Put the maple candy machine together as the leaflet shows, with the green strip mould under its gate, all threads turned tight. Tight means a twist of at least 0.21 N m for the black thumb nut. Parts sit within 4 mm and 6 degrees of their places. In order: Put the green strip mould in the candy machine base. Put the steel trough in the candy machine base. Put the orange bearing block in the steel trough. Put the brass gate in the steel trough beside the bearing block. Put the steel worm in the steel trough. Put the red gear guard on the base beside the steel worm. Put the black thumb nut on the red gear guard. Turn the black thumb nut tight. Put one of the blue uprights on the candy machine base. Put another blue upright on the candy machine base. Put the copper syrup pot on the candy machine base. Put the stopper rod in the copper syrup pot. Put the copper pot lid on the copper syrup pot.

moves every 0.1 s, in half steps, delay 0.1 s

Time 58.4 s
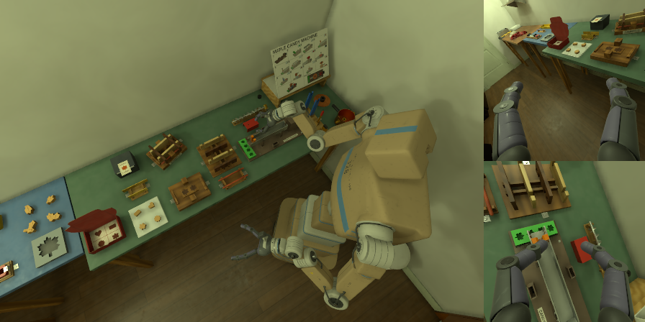C564 R527780447440578515488473596051t500466646i500533646e608768411 L501766286408537515526528592126t500575646i500426647e601774237

R564456510504518545500e659560577
R549464501501510536500e660532596
R539470496501506532500e643512574
R537476497502506529500e613508534
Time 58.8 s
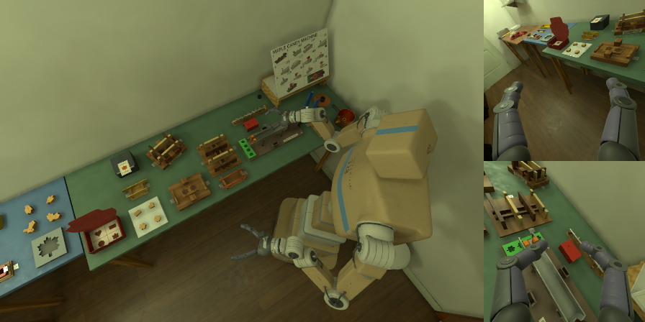C564 R541770450419551529515470594051t500466646i500533646e637780421 L502766286408537515526528592126t500575646i500426647e601774237

R532480501502506523500e570508493
R520486503501506515500e536506482
Re511502489
R503498501
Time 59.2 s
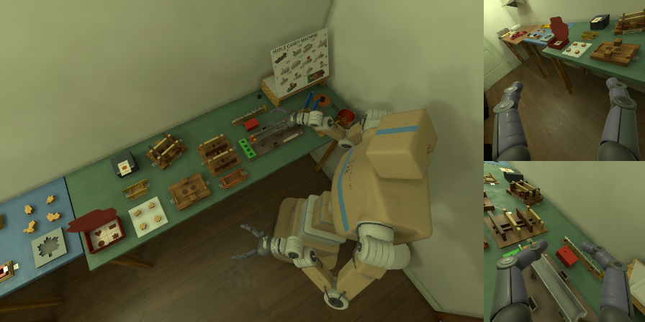C564 R546766449413538533523472593051t500466646i500533646e653781423 L502766286408537515526528592126t500575646i500426647e601774237

hold
hold
B500501497
B500502492
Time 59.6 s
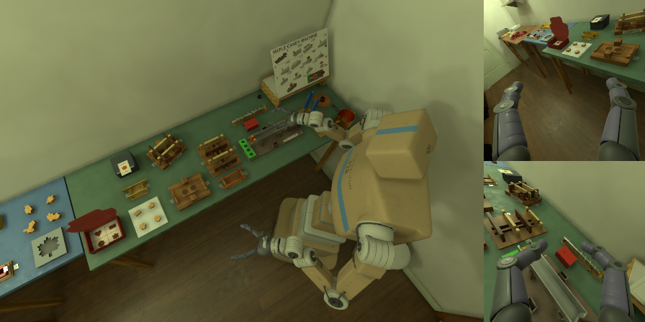C564 R546766449413537534524473593051t500466646i500533646e654782423 L501766286408537515526528592126t500575646i500426647e601774237

B501504485
B501506479
B502507472
B502509466
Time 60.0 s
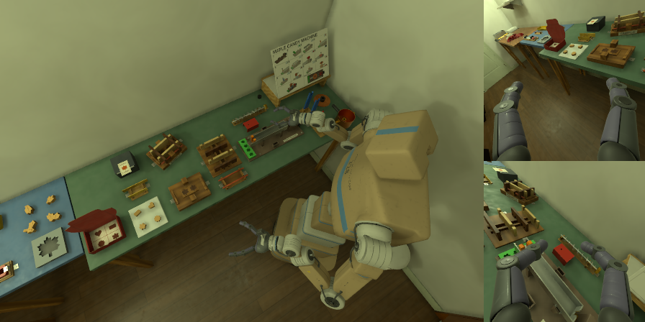C564 R550766452415537537528473592051t500466646i500533646e657782421 L499766290409537519530528591126t500575646i500426647e596774237

B503511459
B503512454
B503513449
B503515444
